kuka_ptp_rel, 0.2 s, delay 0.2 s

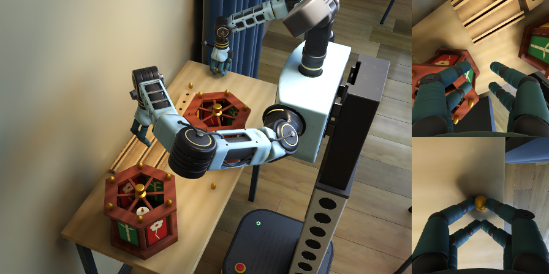R joints 86 68 -111 90 -92 66 -61, 465 -402 17, 0 0 -100, -11 -99 0, 11, tips 19 -13 131, 19 14 131, -19 6 127, -19 -6 128. L joints 131 54 -123 110 -69 84 -71, 444 239 245, 0 0 -100, -48 -88 0, 28, tips 18 22 131, 19 -22 131, -19 -22 131, -19 22 131. Torso joints 695. Base. Camera -65 1085 1285, 25 -64 -73, -92 -39 2

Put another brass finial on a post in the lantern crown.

R: PTP_REL {A1 3.36, A2 -0.30, A3 1.27, A4 6.58, A5 -0.06, A6 4.36, A7 6.62}
R: GRIP(0.0)
L: PTP_REL {A1 -0.04, A2 -0.06, A3 0.00, A4 -0.07, A5 0.01, A6 -0.01, A7 -0.02}
L: GRIP(27.5)
